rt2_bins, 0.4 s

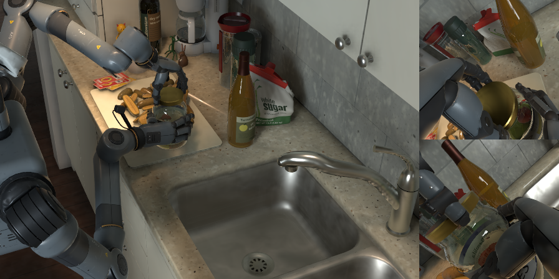R 537 190 1005, 61 77 -21, 79 -62 0, 96, tips 17 -14 121, 29 105 124, 6 97 125, -17 98 121. L 534 194 1084, -1 -1 -100, -93 -36 1, 76, tips 17 0 124, 28 -93 125, 6 -92 125, -14 -43 56. Camera -5 -1255 2075, 33 73 -60, 91 -41 1

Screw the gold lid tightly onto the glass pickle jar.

0 128 128 128 128 128 128 30 128 128 128 128 127 128 128 128 128 128 129 128 128 128 126 128 128 128 93 128 129 128 128 128 128 128 128 128 128 128 128
